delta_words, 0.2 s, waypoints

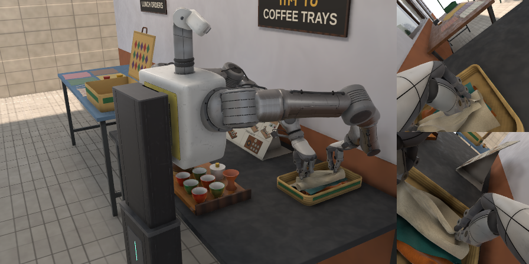R 551 768 1510, 1 100 0, -49 0 87, 0, tips 17 42 135, 26 55 136, 6 55 136, -11 46 60. L 395 754 1433, 0 100 0, -48 0 88, 0, tips 18 -45 134, 25 -56 136, 6 -54 134, -11 -46 60. Base. Camera 828, -1 36 93, 100 4 0

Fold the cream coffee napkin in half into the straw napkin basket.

R right 6 down 3 near 9 tipaway 0t503524491i496488495m500489494r500499501 L right 4 down 6 near 8 tipaway 0t502481492i498510496m499506496r500501501 B500500500
